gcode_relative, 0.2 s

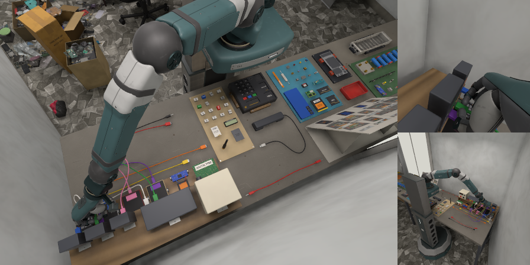R 410 -650 942, 38 -2 -93, 0 -100 2, 2, tips 18 35 107, 19 57 108, 7 46 63. Base. Camera 520 -355 1690, -33 18 -93, 40 92 3

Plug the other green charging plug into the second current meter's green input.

G91 G1 X0.0 Y0.0 Z0.0 A0.0 B0.0 C0.0 S0.0
